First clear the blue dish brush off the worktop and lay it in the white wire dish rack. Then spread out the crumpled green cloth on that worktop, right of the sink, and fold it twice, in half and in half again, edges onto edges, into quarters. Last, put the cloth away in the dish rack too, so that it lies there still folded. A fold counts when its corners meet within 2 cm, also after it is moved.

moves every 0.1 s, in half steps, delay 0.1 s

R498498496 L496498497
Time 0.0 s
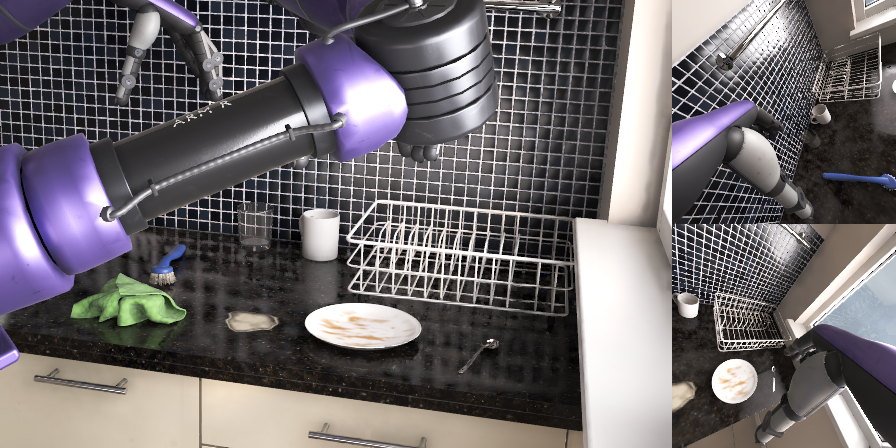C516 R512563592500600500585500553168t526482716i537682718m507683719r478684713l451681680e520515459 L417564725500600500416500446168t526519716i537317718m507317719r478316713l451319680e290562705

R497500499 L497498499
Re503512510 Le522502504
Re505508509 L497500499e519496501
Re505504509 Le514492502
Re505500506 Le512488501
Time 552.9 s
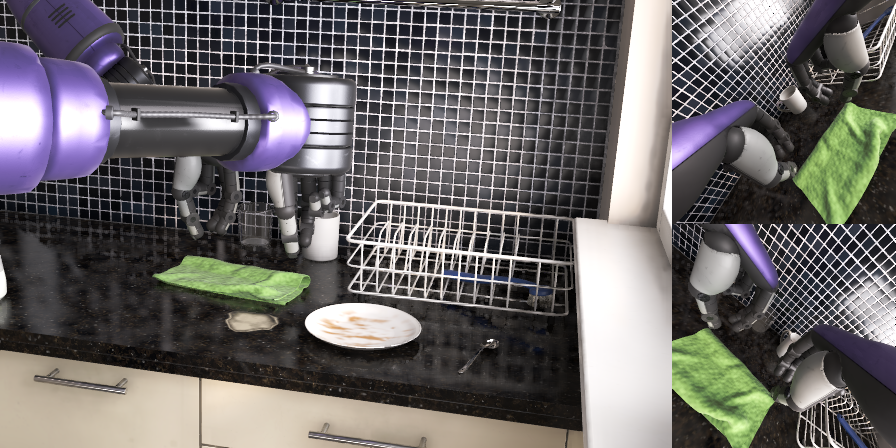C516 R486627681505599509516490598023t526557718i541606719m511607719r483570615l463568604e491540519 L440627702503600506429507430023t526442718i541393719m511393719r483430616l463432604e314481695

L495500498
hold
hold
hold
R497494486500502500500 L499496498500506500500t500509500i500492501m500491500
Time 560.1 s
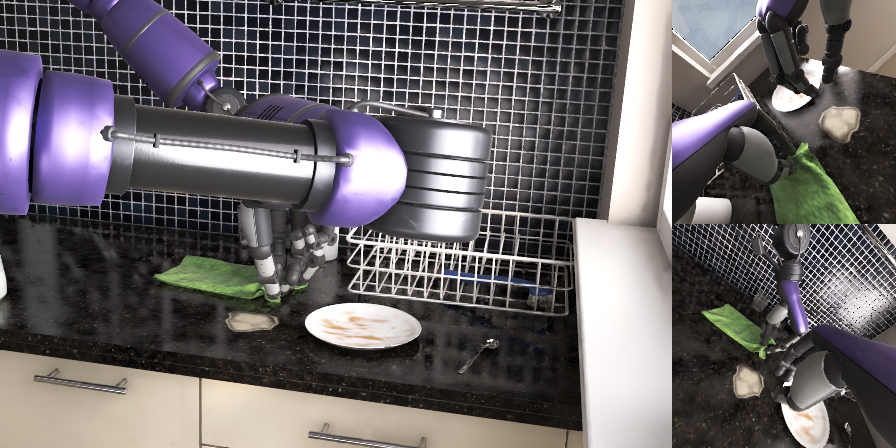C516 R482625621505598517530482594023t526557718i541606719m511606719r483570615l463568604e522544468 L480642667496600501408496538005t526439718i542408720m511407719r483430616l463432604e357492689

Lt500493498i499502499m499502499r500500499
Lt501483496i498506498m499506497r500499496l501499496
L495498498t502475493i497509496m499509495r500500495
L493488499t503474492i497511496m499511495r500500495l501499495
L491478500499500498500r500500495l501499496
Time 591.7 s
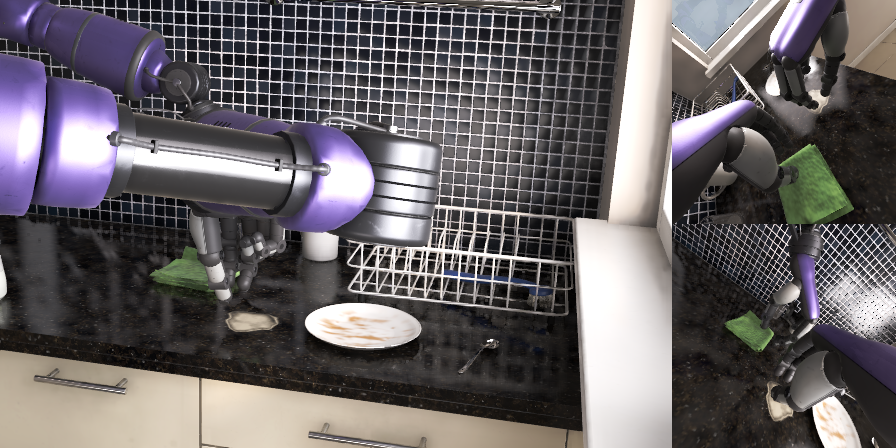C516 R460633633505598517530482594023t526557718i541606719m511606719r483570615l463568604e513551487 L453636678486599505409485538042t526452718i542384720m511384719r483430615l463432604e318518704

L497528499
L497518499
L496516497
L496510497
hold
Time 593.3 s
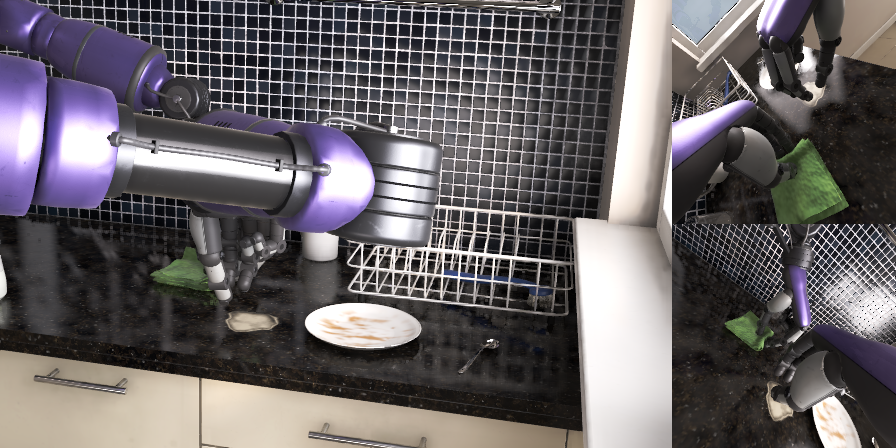C516 R460633633505598517530482594023t526557718i541606719m511606719r483570615l463568604e513551487 L451641679485599506409484538019t526443718i542398720m511397720r483430615l463432604e318520704

L489498501497500495500t500495500i499507500m500506500
L488498502496500493500t500495500i500507500m500506500
L488498504495500491500t500494499i500507499m500506499
L490498503494500489500t500494500i500508499m500507499
Lt500498500i499507499m500507499
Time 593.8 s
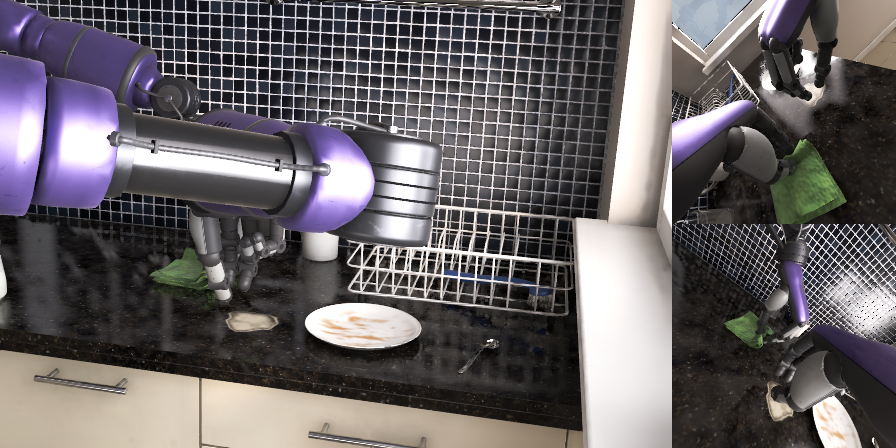C516 R460633633505598517530482594023t526557718i541606719m511606719r483570615l463568604e513551487 L449641680491600503408490539007t526438718i542406720m511405720r483430615l463432604e311523705

L493500499498498496500t500498499i499502499m500507499
Lt501491498i499506498m500504498
L497502499500500500500t501481495i498509497m499507496r500499496l501499497
L497502499t503473492i497513496m499511494r500500495l501499495
Lt503471491i496514495m498513493r500500495
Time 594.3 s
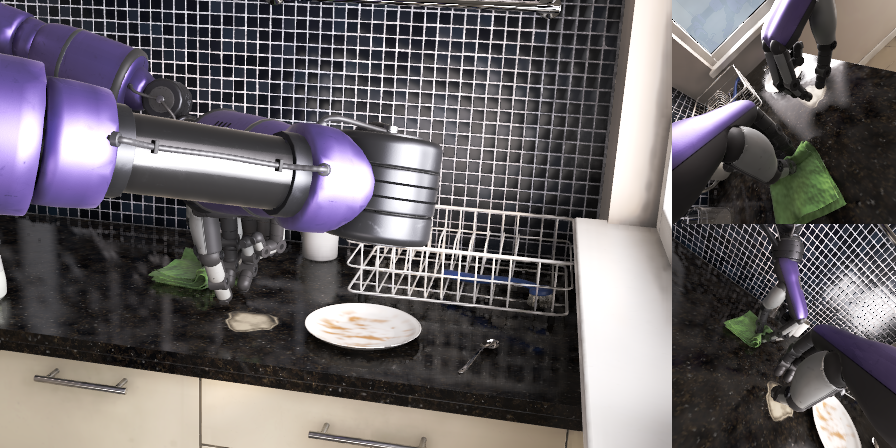C516 R460633633505598517530482594023t526557718i541606719m511606719r483570615l463568604e513551487 L449641680494600502408493538004t526438719i542409720m511407720r483429613l463431602e309524705

Lr500500495l501499496
L497500499r500499495l501499496
L496490500r500499495l501499496
L496476500r500499495l500499496
L493468499r499499495l500499496
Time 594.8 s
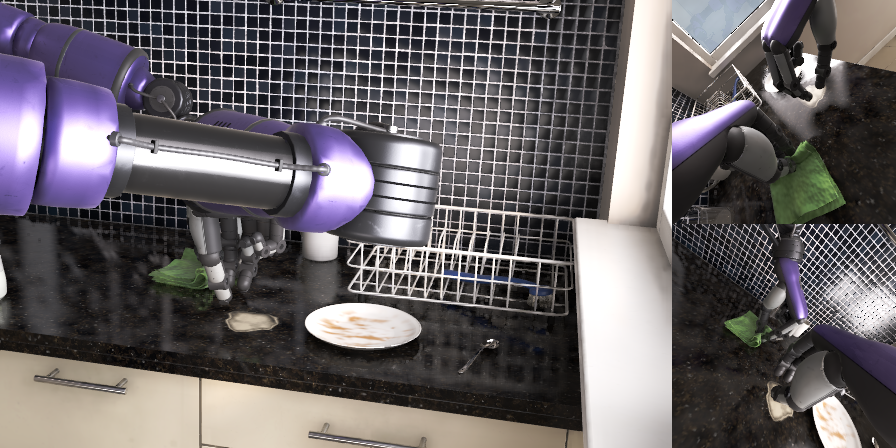C516 R460633633505598517530482594023t526557718i541606719m511606719r483570615l463568604e513551487 L449639680494600502408493538002t526437719i542410720m510408720r483429606l463430595e308523705

L491466500r499499495l500499496
L490464503r499499496l500499496e515490499
L488458504r500498497l500499497
L482452505500500500500l500499498
L481444507499500498500r500497498l500499499
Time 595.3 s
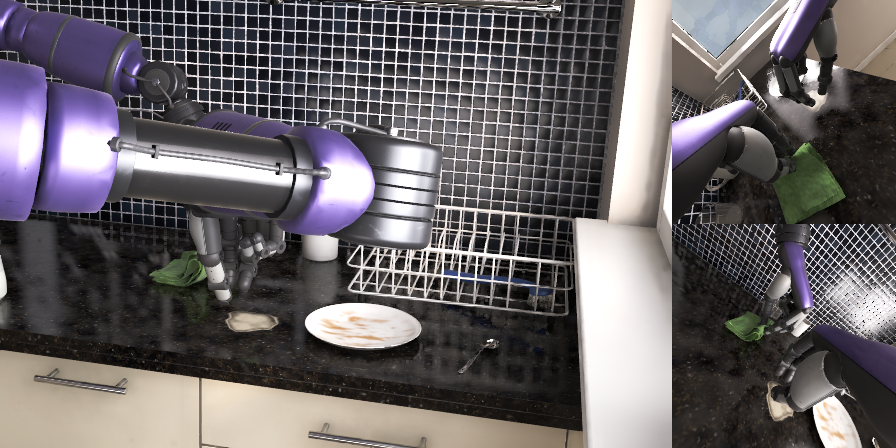C516 R460633633505598517530482594023t526557718i541606719m511606719r483570615l463568604e513552487 L446630681495600502408494538002t526437719i542410720m510408720r483427599l462428589e302520704

L479442507497500499500
L480444506497500499500r499498499
L488444504497502499500
L494440501497502499500i496514495
L499440498497500499500e528480501
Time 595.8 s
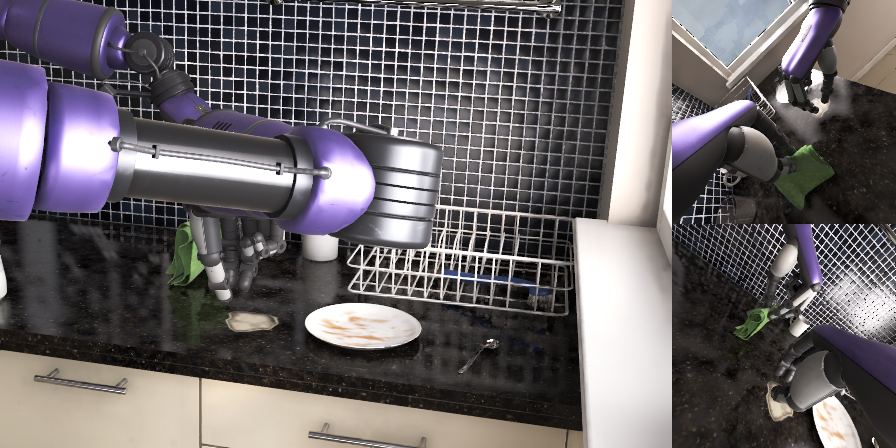C516 R460633633505598517530483594023t526557718i541606719m511606719r483570615l463568604e513552487 L443615683498600501408498538002t526437719i542409720m510408720r482425598l461427589e293519703

L504440495499500498500e530482502
L506448495e533486503
L504462495498500501500e538488503
L504476498
hold
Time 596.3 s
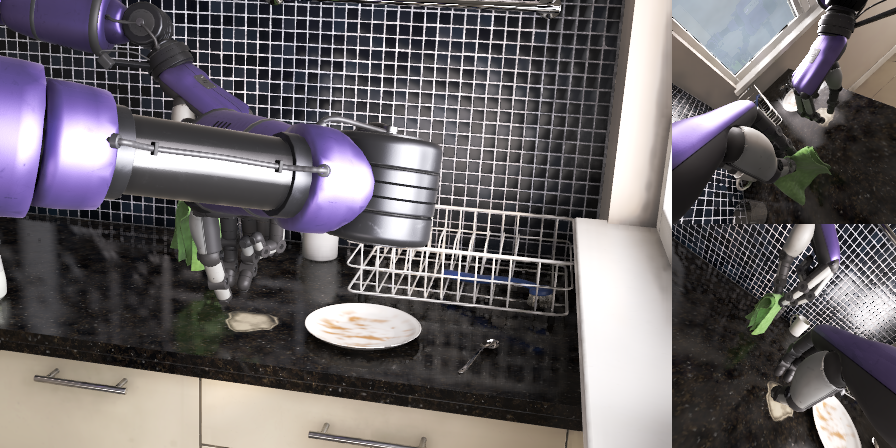C516 R460633633505598517530482594023t526557718i541606719m511606719r483570615l463568604e513551487 L444602682500600500408500538002t526437719i542410721m510408720r482425598l461427589e293515703

L498498496500500500500
hold
hold
L496498497
hold
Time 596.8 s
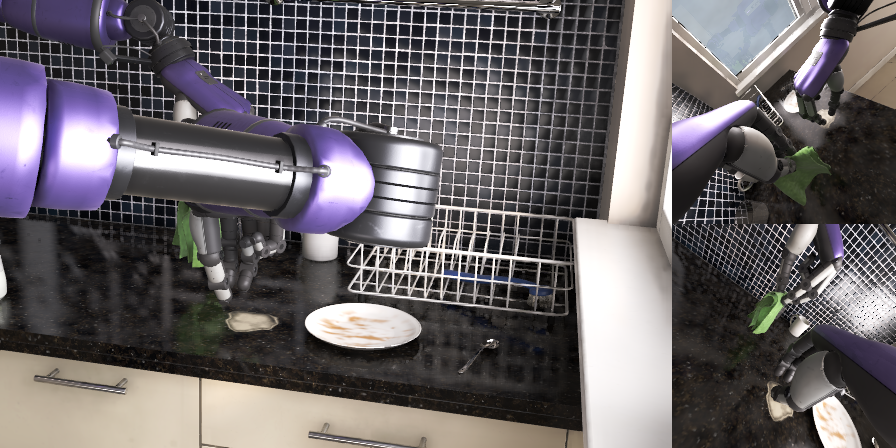C516 R460633633505598517530482594023t526557718i541606719m511606719r483570615l463568604e513551487 L444602682500600500408500538002t526437719i542410721m510408720r482425598l461427589e293515703

hold
hold
hold
hold
hold
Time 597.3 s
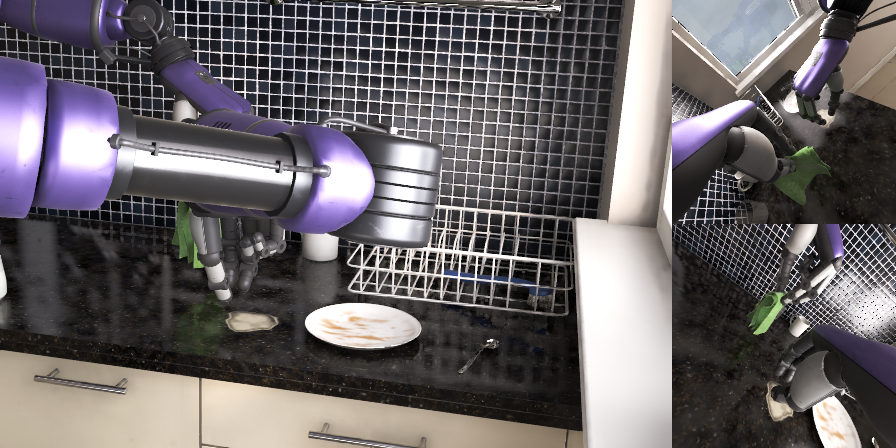C516 R460633633505598517530482594023t526557718i541606719m511606719r483570615l463568604e513551487 L444602682500600500408500538002t526437719i542410721m510408720r482425598l461427589e293515703

hold
hold
hold
hold
hold
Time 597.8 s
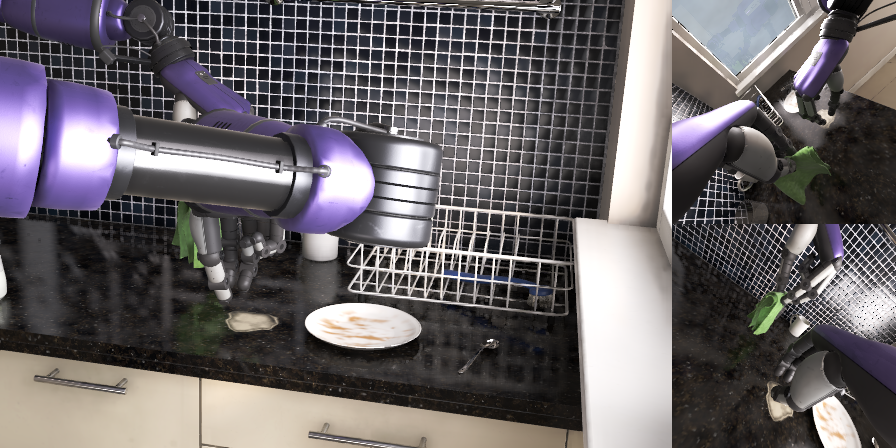C516 R460633633505598517530482594023t526557718i541606719m511606719r483570615l463568604e513551487 L444602682500600500408500538002t526437719i542410721m510408720r482425598l461427589e293515703

hold
hold
hold
hold
hold
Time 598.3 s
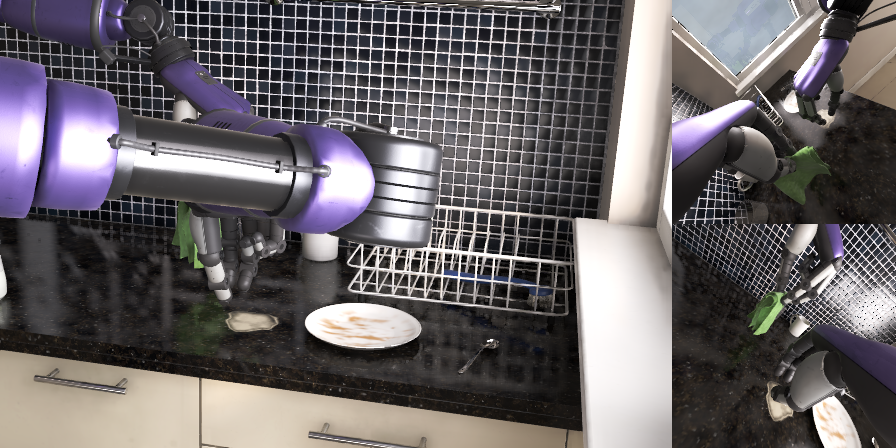C516 R460633633505598517530482594023t526557718i541606719m511606719r483570615l463568604e513551487 L444602682500600500408500538002t526437719i542410721m510408720r482425598l461427589e293515703

hold
hold
hold
hold
hold
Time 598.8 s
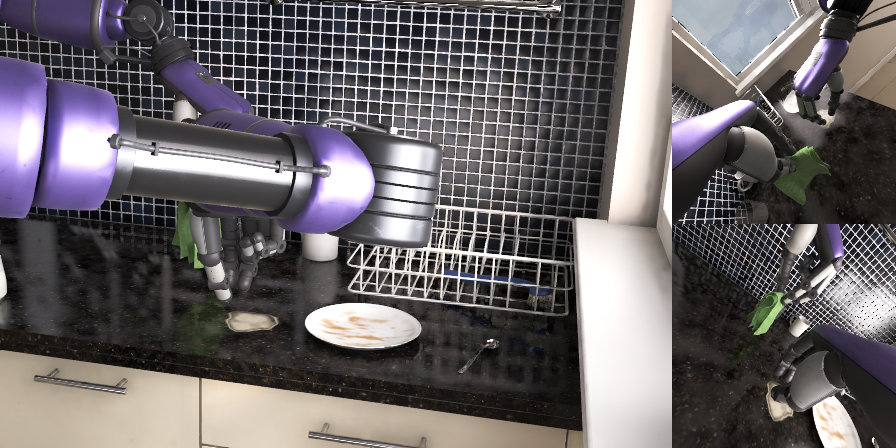C516 R460633633505598517530482594023t526557718i541606719m511606719r483570615l463568604e513551487 L444602682500600500408500538002t526437719i542410721m510408720r482425598l461427589e293515703

hold
hold
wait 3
R507488492 L511480499
R519476485 L527462500500498500500
R531464477 L545442499500496500500
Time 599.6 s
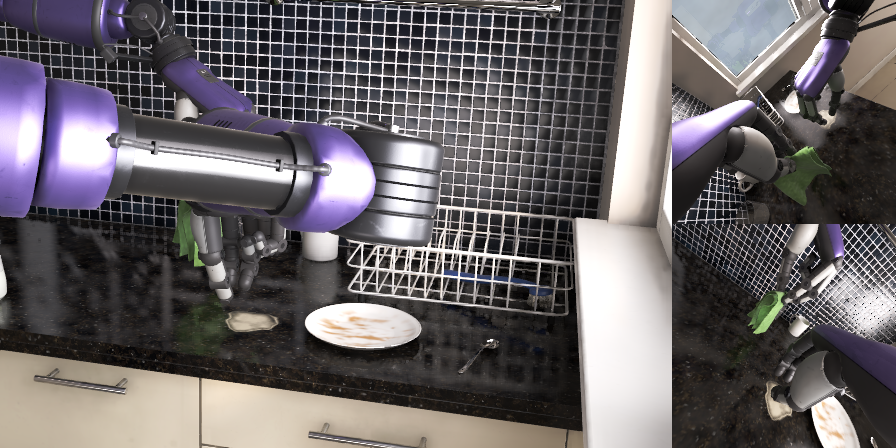C516 R462631632506598517530482594023t526557718i541606719m511606719r483570615l463568604e514550485 L447598682500600499407501538002t526437719i542410721m510408720r482425598l461427589e295513703

R538462473 L554434499503494501500
R542462473 L560432498503494501500
R547466473 L564436498502494499500
R552472475 L572444496502494499500
R559478474 L580452494503494501500e609466488
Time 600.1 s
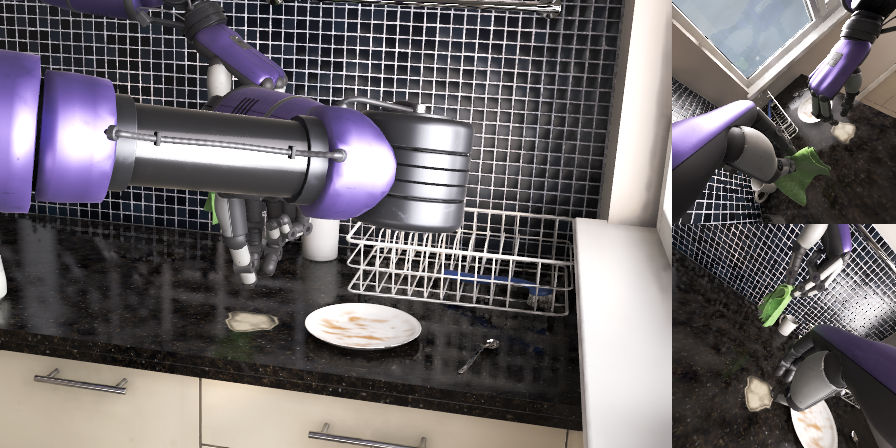C516 R474622625506598517530482594023t526557718i541606719m511606719r483570615l463568604e520543474 L464582682499600499405499533002t526437719i542410721m510408720r482425598l461427589e312505702

R564482476 L588462492503494501500e620466483
R568486478 L594468489504494500500e624474478
R570490479 L594476489504492500500
R572492478 L594480489504492500500
R573492480 L593484488506494499500
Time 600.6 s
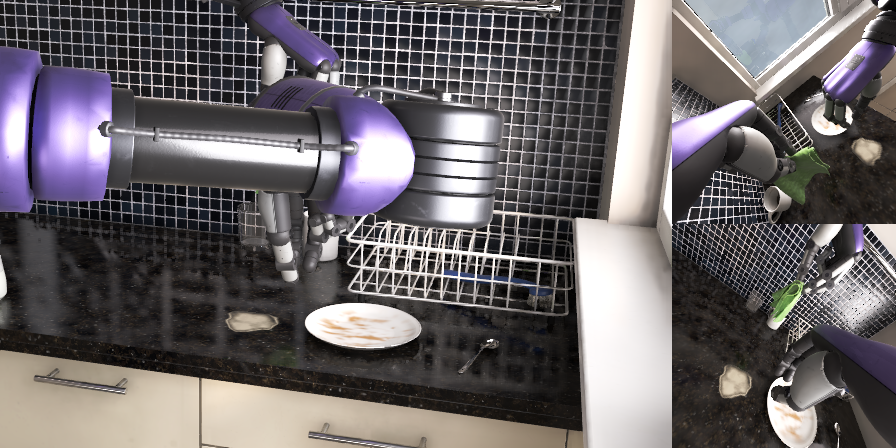C516 R493619619505598517530483594023t526557718i541606719m511606719r483570615l463568604e525538461 L489574680494600499404494527002t526437719i542410720m510408720r482425598l461427589e340496696

R571494481 L592488486506496499500
R569496482 L589494485505496497500
R569498484 L587500486505496497500
R569498484 L587504486505496497500
R569498484 L586506484505496497500
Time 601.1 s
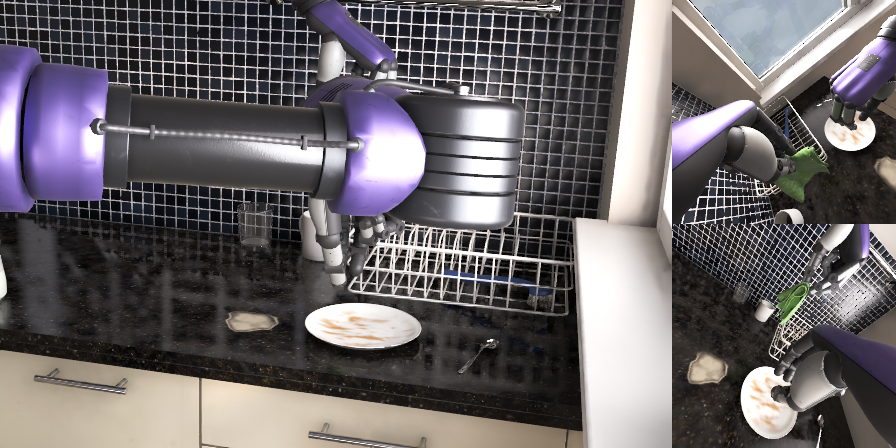C516 R513618615505599516530483594023t526557718i541606719m511606719r483570615l463568604e527536451 L514572677490599500404490525002t525437719i542410720m510408720r482425598l461427589e367495685

R571498485 L584510483505496497500
R568498487 L578514484505496497500
R559498487 L558526490506498499500
R546498489 L535540493506498499500
R533498494 L513550495506498499500
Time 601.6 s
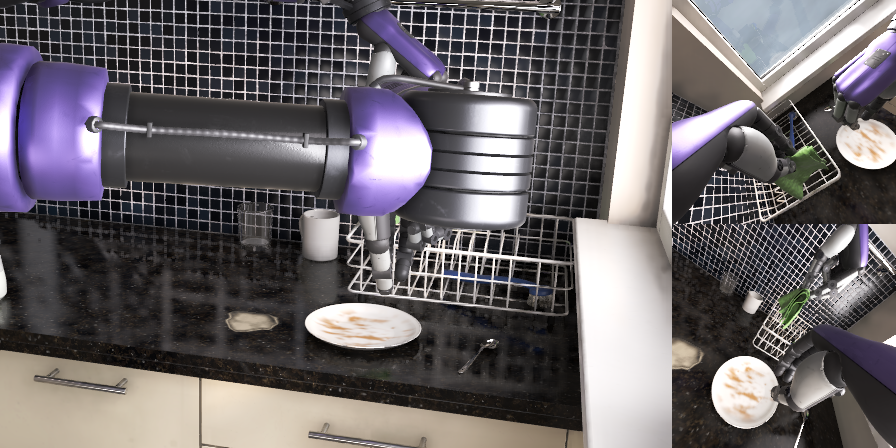C516 R530618612504599517530483594023t526557718i541606719m511606719r483570615l463568604e528534446 L533578674486599501404486523002t525437719i542410720m510408720r482425598l461427589e389500672

R528500497 L500552500504498500500
R525500496 L498554501504500500500
R527502495 L499554498503500501500
R524502494 L498548496501500502500
R518500495 L497536499501500502500
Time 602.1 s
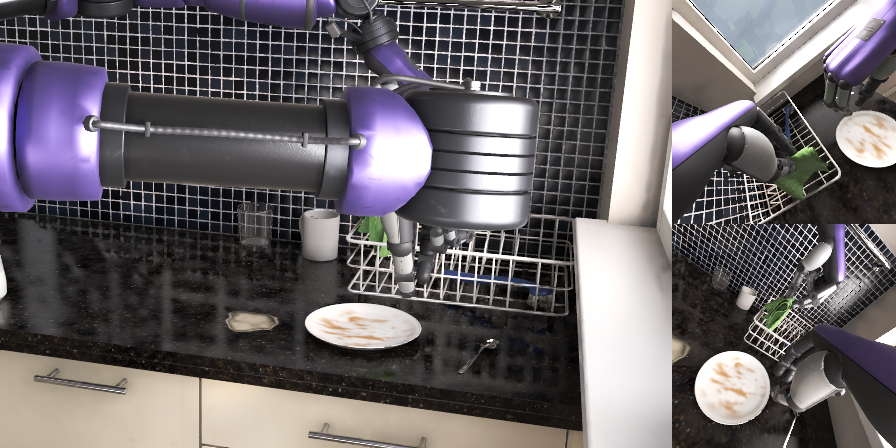C516 R538619611505599516530483594023t526557718i541606719m511606719r483570615l463568604e528534444 L534593674483599503404483522002t525437719i542410720m510408720r482425598l461427589e392507671

L496516500503500501500
L495502498
hold
hold
hold
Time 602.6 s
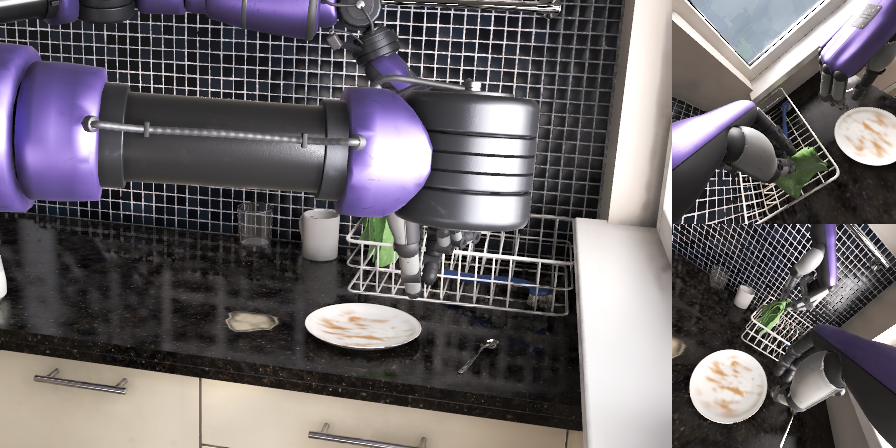C516 R539619611505598517530482594023t526557718i541606719m511606719r483570615l463568604e528534444 L533595674483598504404482522002t525437719i542410720m510408720r482425598l461427589e393507670

R499500498
L497498499
hold
hold
hold
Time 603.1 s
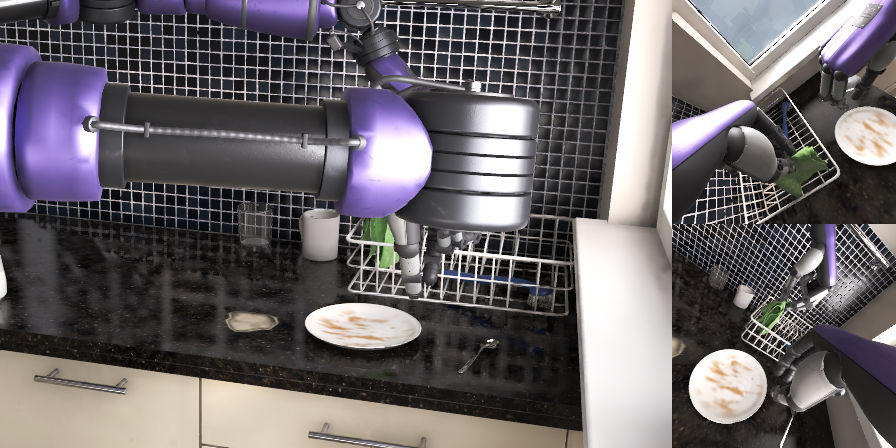C516 R540619611505598517530482594023t526557718i541606719m511606719r483570615l463568604e528534444 L534596674483598504404482522002t525437719i542410720m510408720r482425598l461427589e393508670

L496496500
hold
L497496499
hold
hold
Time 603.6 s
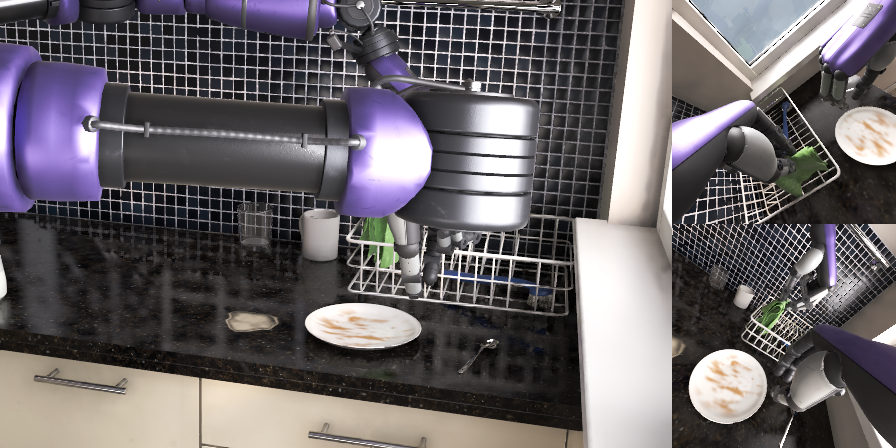C516 R540619611505598517530482594023t526557718i541606719m511606719r483570615l463568604e528534444 L534595674483598504404482522002t525437719i542410720m510408720r482425598l461427589e393508670

hold
hold
hold
hold
hold
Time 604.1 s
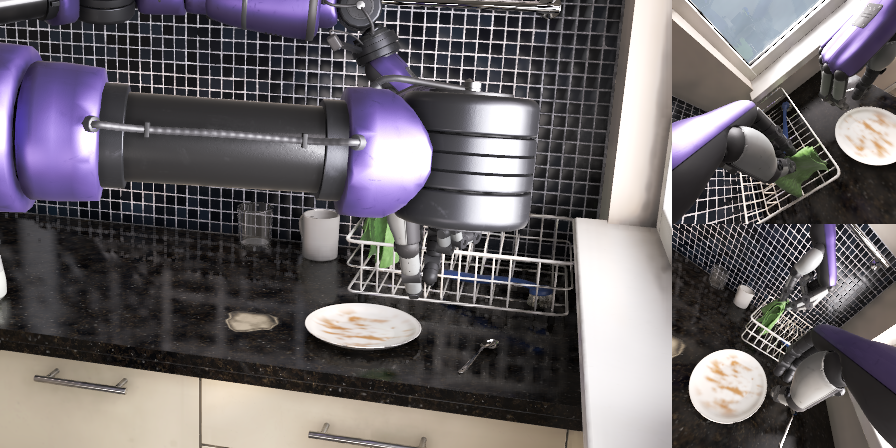C516 R540619611505598517530482594023t526557718i541606719m511606719r483570615l463568604e528534444 L534596674483598504404482522002t525437719i542410720m510408720r482425598l461427589e393508670

hold
hold
hold
hold
L496514497
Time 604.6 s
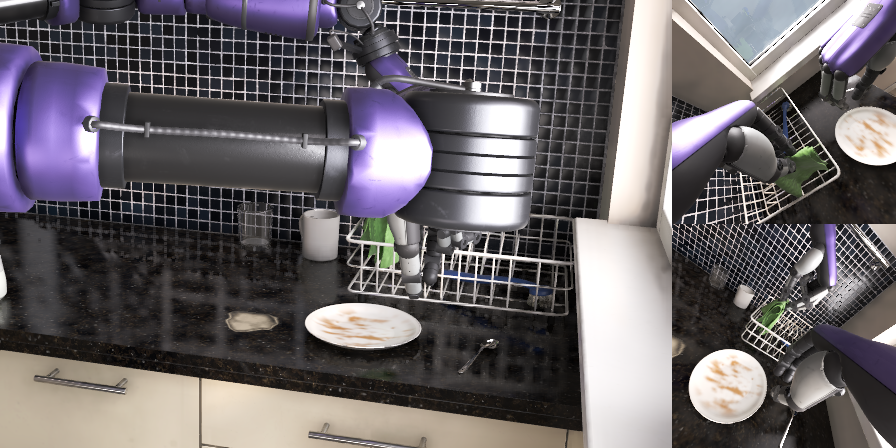C516 R540619611505598517530482594023t526557718i541606719m511606719r483570615l463568604e528534444 L534595674483598504404482522002t525437719i542410720m510408720r482425598l461427589e393508670

L499530498
L499542498
L501540497
L504534495
L510528493
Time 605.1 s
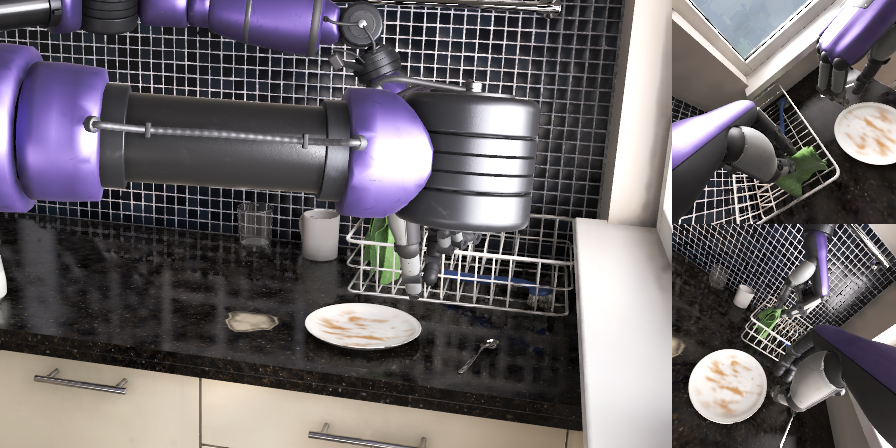C516 R540619611505598517530482594023t526557718i541606719m511606719r483570615l463568604e528534444 L535606674482598503404482522002t525437719i542410720m510408720r482425598l461427589e395513670

L514524493
L516524492
L515524494
L516522492501500497500
L518520491
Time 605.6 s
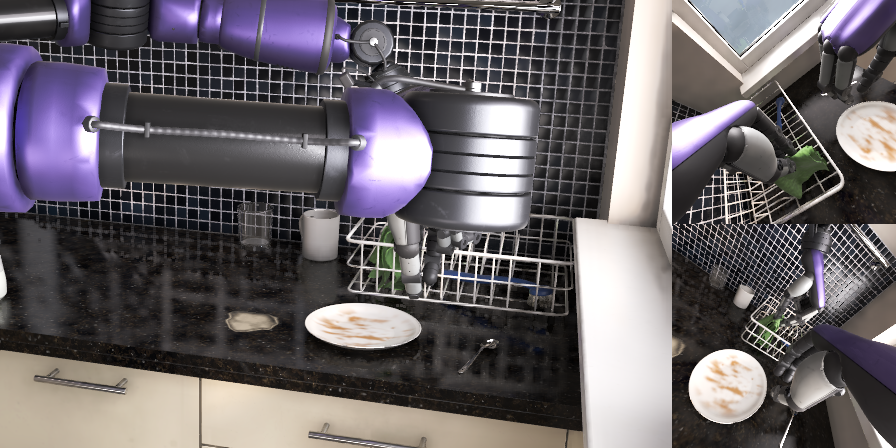C516 R540619611506598517530482594023t526557718i541606719m511606719r483570615l463568604e528534444 L540613673482598503404482522002t525437719i542410720m510408720r482425598l461427589e401519664

L518522491503500496500
L516520492
L514516493503500496500
L505508493
hold
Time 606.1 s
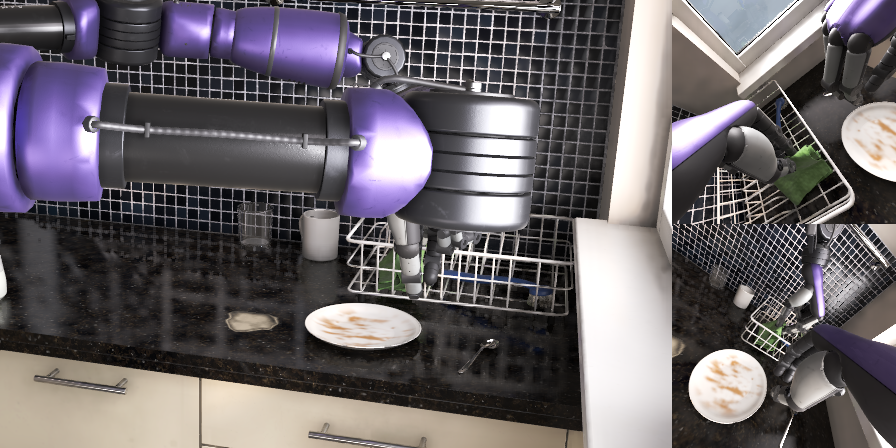C516 R540619611505598517530482594023t526557718i541606719m511606719r483570615l463568604e528534444 L545619671483599503404483523002t525437719i542410720m510408720r482425598l461427589e407525658

hold
L492494497501498497500
hold
hold
L495494498
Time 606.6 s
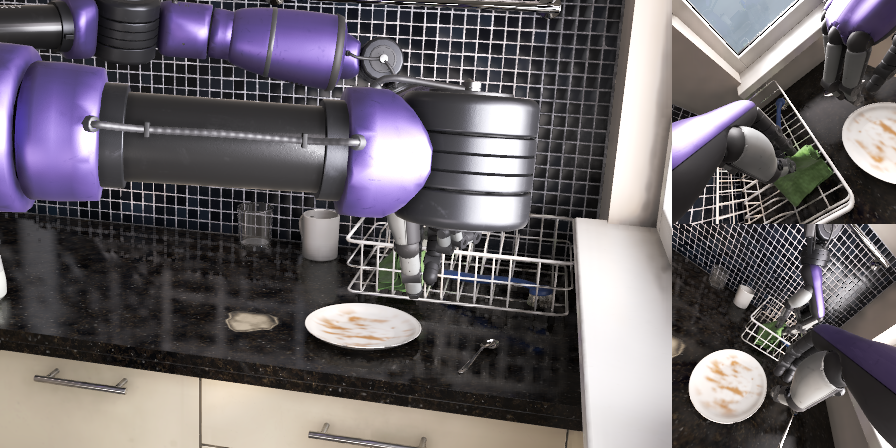C516 R540619611505598517530482594023t526557718i541606719m511606719r483570615l463568604e528534444 L545619671484599503404484522002t525437719i542410720m510408720r482425598l461427589e405524660

hold
L495492498
hold
hold
hold
L503502494501500497500
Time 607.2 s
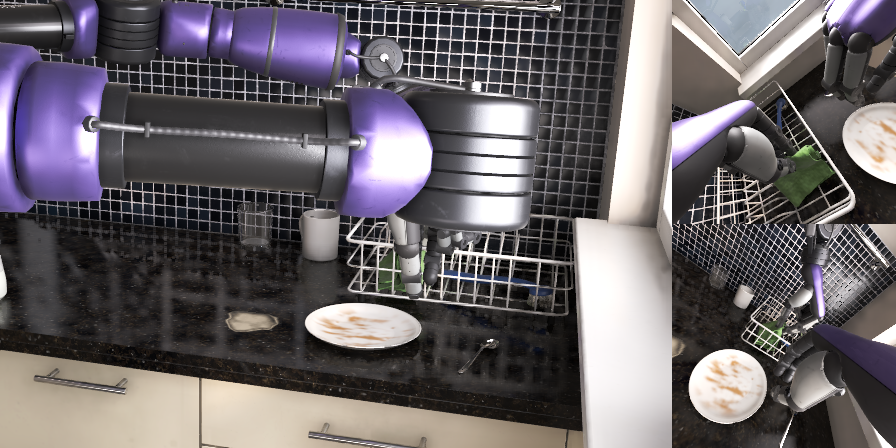C516 R540619611505598517530482594023t526557718i541606719m511606719r483570615l463568604e528534444 L546618671484599503404484522002t525437719i542410720m510408720r482425598l461427589e405524660

L511508492500500496500
L515512490500500496500
L515512490500500496500
L512512489500500496500
L511512487501500493500
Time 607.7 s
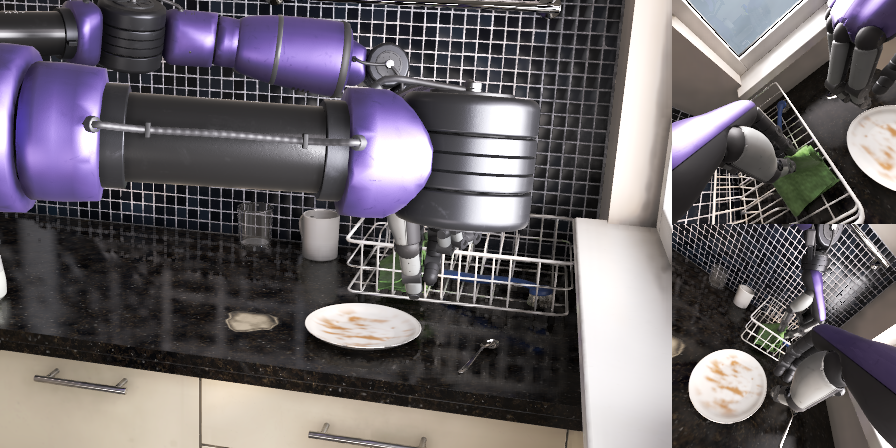C516 R540619611505598517530482594023t526557718i541606719m511606719r483570615l463568604e528534444 L551622670487599501403487523002t525437719i542410720m510408720r482425598l461427589e411529653

L510514488503500492500
L506514490501500493500
L506512490500500491500
L502510490500498491500
L493506490
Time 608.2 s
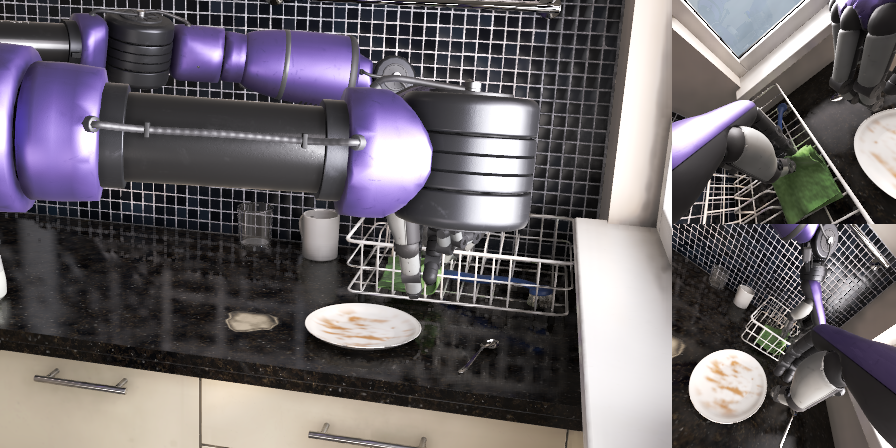C516 R540619611506598517530482594023t526557718i541606719m511606719r483570615l463568604e528534444 L557626669492600500403492523002t525437719i542410720m510408720r482425598l461427589e413534650

hold
L488492495
hold
hold
hold
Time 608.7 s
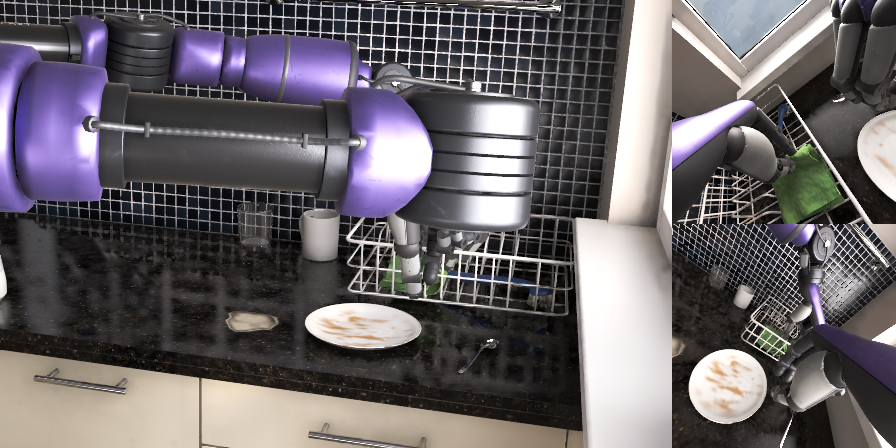C516 R540619611505598517530482594023t526557718i541606719m511606719r483570615l463568604e528534444 L557628669494600500403494523002t525437719i542410720m510408720r482425598l461427589e412534650

hold
hold
L485494492
hold
L486494494
hold
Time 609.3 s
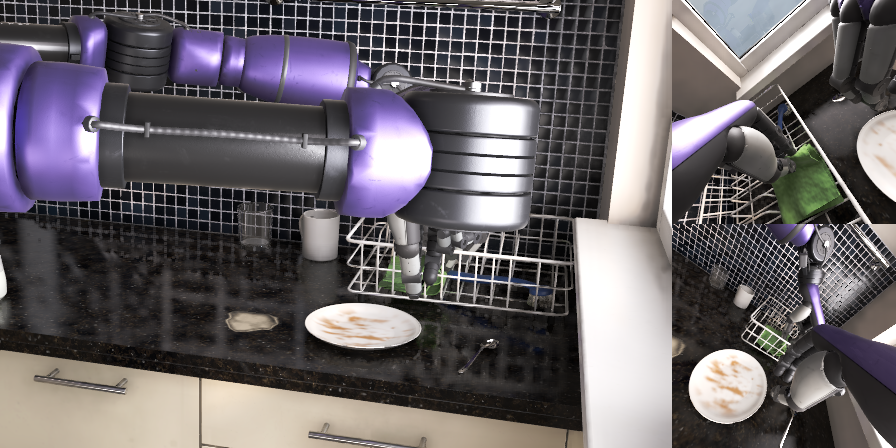C516 R540619611505598517530482594023t526557718i541606719m511606719r483570615l463568604e528534444 L557628669494600500403494522002t525437719i542410720m510408720r482425598l461427589e412534651

hold
R490502503503506496500 L487494493
R484506508506514495500 L487496493501500497500
R476512515511520492500 L486498491
R471514522514524488500 L487498493501500497500
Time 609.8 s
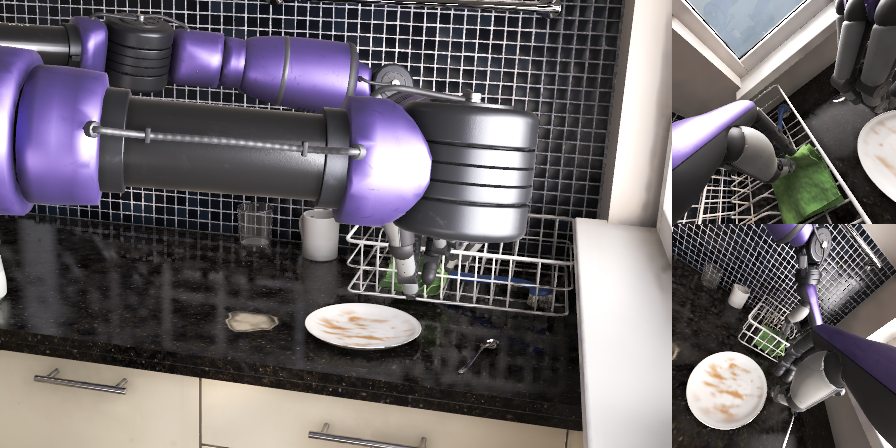C516 R538620613510597521538477589023t526557718i541606719m511606719r483570615l463568604e528539444 L558628668494600500403494523002t525437719i542410720m510408720r482425598l461427589e412535651

R466516525515528485500 L488498495500500496500
R468514526515528485500 L488500495
R474512523511520490500
R482510514505514493500 L489494492501500497500
R485506510504510495500e490510537 L490494489
